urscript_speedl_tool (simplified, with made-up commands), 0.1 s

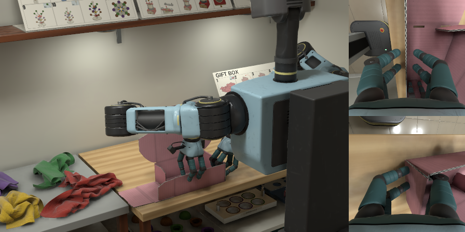R 147 803 1699, -33 93 -17, -81 -37 -46, 2, tips 18 -1 125, 19 17 130, -19 18 130, -19 0 123. L 33 756 1593, -4 100 5, -50 -7 87, 25, tips 18 20 131, 19 -21 131, -19 -21 131, -19 21 131. Base. Camera 827, -1 32 95, 100 3 0

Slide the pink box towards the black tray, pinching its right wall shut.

right: speedl(in_tool([0.000, 0.000, 0.000, 0.00, 0.00, 0.00]), a=5)
right: rq_move(255)
right: set_thumb([0.000, 0.000, 0.000])
right: set_index([0.000, 0.000, 0.000])
right: set_middle([0.000, 0.000, 0.000])
right: set_ring([0.000, 0.000, 0.000])
left: speedl(in_tool([0.000, -0.003, 0.013, 0.00, 0.00, 0.00]), a=5)
left: rq_move(224)
left: set_thumb([0.000, 0.000, 0.000])
left: set_index([0.000, 0.000, 0.000])
left: set_middle([0.000, 0.000, 0.000])
left: set_ring([0.000, 0.000, 0.000])
set_base([0.000, 0.000, 0.00])
